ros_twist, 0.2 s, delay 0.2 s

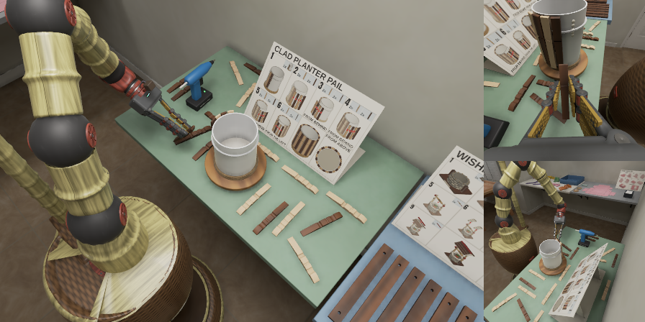R 407 165 113, 27 -75 -60, -94 -33 -1, 18. Base. Camera 23 -472 1001, 40 38 -83, 69 -72 0

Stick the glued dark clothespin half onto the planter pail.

twist: {linear: {x: -0.038, y: -0.145, z: 0.069}, angular: {x: -0.89, y: -0.57, z: 0.77}}
gripper: {position: 0.015}
cmd_vel: {linear: {x: 0.000, y: 0.000}, angular: {z: 0.00}}
